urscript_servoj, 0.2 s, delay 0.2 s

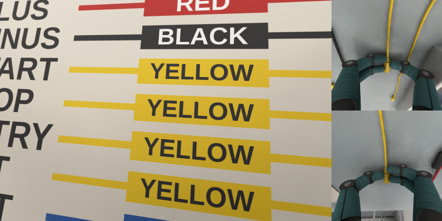R joints 107 41 -91 82 90 -84 74, 536 -112 803, -3 -20 -98, 99 -16 0, 6, tips 0 -13 129, 12 8 130, -12 12 130. L joints 94 60 -77 72 80 -82 25, 609 333 804, 3 20 -98, -99 16 0, 6, tips 0 14 130, 12 -8 130, -12 -11 131. Torso joints 418. Base. Head 0 23. Camera 193 0 984, 92 0 -39, 0 -100 0
servoj([1.8660, 0.7105, -1.5828, 1.4270, 1.5739, -1.4664, 1.2840]) # right
rq_move(243) # right
set_thumb([0.000, -0.013, 0.129]) # right
set_index([0.012, 0.008, 0.130]) # right
set_middle([-0.012, 0.012, 0.130]) # right
servoj([1.6342, 1.0455, -1.3524, 1.2578, 1.4000, -1.4382, 0.4448]) # left
rq_move(243) # left
set_thumb([0.000, 0.014, 0.130]) # left
set_index([0.012, -0.008, 0.130]) # left
set_middle([-0.012, -0.011, 0.131]) # left
set_torso([0.418])
set_base([0.000, 0.000, 0.0000])
set_head([0.0007, 0.4010])

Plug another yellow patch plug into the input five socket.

servoj([1.9165, 0.7091, -1.5831, 1.4252, 1.6164, -1.4924, 1.2839]) # right
rq_move(255) # right
set_thumb([0.000, 0.006, 0.116]) # right
set_index([0.012, -0.006, 0.121]) # right
set_middle([-0.012, -0.005, 0.121]) # right
servoj([1.6688, 1.0605, -1.3370, 1.2920, 1.4131, -1.4865, 0.4623]) # left
rq_move(255) # left
set_thumb([0.000, -0.006, 0.116]) # left
set_index([0.012, 0.006, 0.120]) # left
set_middle([-0.012, 0.006, 0.121]) # left
